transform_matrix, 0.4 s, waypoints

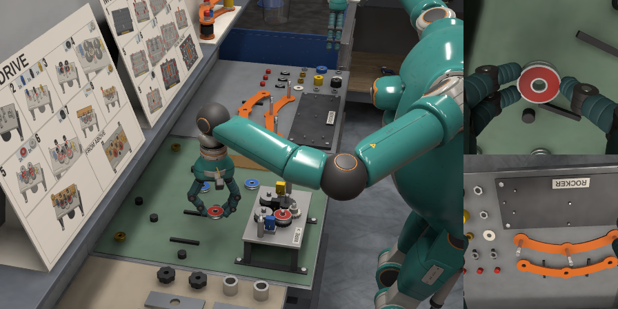R 321 -295 253, 0 0 -100, -1 100 0, 126, tips 0 -75 146, 12 74 147, -12 74 147. L 520 396 71, 0 0 -100, 93 36 0, 32, tips 0 25 145, 12 -24 146, -12 -25 146. Base. Camera 216 1522 919, 20 -83 -52, -97 -23 0
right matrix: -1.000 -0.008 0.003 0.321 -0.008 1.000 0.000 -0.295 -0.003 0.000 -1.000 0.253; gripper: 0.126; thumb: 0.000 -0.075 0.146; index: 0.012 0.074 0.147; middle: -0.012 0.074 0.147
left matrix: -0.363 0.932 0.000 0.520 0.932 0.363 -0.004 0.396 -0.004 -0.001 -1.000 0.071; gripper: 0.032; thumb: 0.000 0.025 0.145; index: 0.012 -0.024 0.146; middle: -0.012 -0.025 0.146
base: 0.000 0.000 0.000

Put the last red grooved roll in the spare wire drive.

right matrix: -1.000 -0.008 0.003 0.321 -0.008 1.000 -0.001 -0.296 -0.003 -0.001 -1.000 0.253
left matrix: -0.356 0.935 -0.001 0.409 0.935 0.356 0.003 0.372 0.003 0.000 -1.000 0.143; gripper: 0.018; thumb: 0.000 0.017 0.143; index: 0.012 -0.018 0.144; middle: -0.012 -0.017 0.145
